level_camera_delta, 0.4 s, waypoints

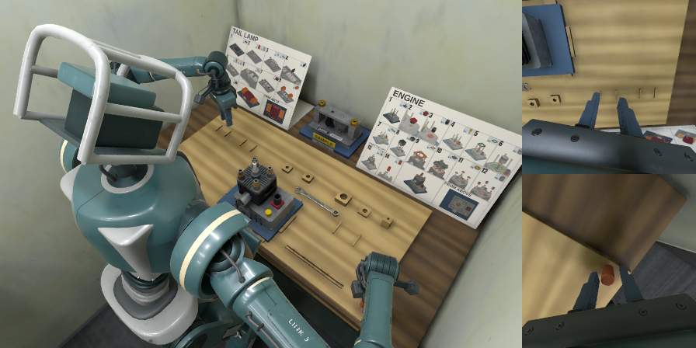R 212 905 302, 0 100 0, 5 0 -100, 35. L -168 744 869, 0 100 0, -53 0 85, 30. Base. Camera 947, -5 77 64, 100 7 0

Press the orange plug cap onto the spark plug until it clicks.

R500500500 L495516513500500500500 B500500500
